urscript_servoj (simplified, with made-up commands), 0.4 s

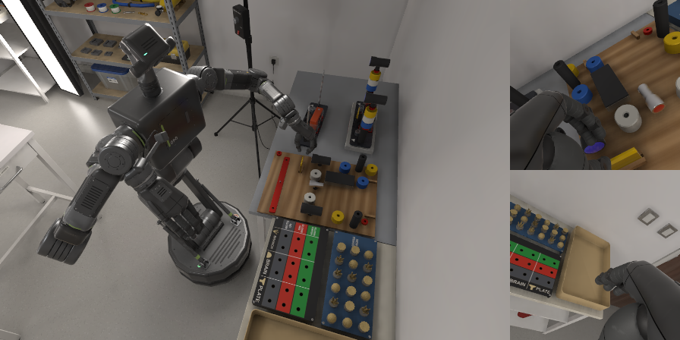R joints 97 64 -47 115 -95 109 -134, 381 -307 450, 0 0 -100, 100 0 0, 96, tips 15 -12 123, 21 106 124, 4 106 125, -13 107 122, -28 104 102. L joints 18 59 -20 121 40 -76 58, 439 320 124, 5 -17 -98, -95 -30 0, 20, tips 15 -30 125, 23 -64 125, 6 -65 125, -10 -40 66, -21 -39 60. Torso joints 382. Base. Camera 770 -511 1126, -36 50 -79, 84 54 -5
right: servoj([1.6959, 1.1173, -0.8176, 2.0137, -1.6652, 1.9105, -2.3469])
right: rq_move(0)
right: set_thumb([0.015, -0.012, 0.123])
right: set_index([0.021, 0.106, 0.124])
right: set_middle([0.004, 0.106, 0.125])
right: set_ring([-0.013, 0.107, 0.122])
right: set_little([-0.028, 0.104, 0.102])
left: servoj([0.3077, 1.0361, -0.3435, 2.1126, 0.6910, -1.3283, 1.0137])
left: rq_move(203)
left: set_thumb([0.015, -0.030, 0.125])
left: set_index([0.023, -0.064, 0.125])
left: set_middle([0.006, -0.065, 0.125])
left: set_ring([-0.010, -0.040, 0.066])
left: set_little([-0.021, -0.039, 0.060])
set_torso([0.382])
set_base([0.000, 0.000, 0.0000])

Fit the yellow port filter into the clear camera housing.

left: servoj([0.2758, 1.0106, -0.3700, 2.0912, 0.6356, -1.2871, 1.0201])
left: rq_move(202)
left: set_index([0.023, -0.065, 0.126])
set_base([0.000, 0.000, 0.0001])
